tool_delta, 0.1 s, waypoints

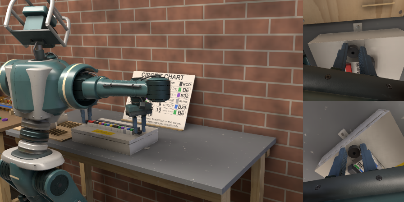R -70 487 1521, 0 100 0, -89 0 -46, 29. L -347 489 1723, 0 100 0, 80 0 60, 23. Base. Camera 569, -1 23 97, 100 3 0

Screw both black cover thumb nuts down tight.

R499498500500500469500 L500502500500500531495 B500500500
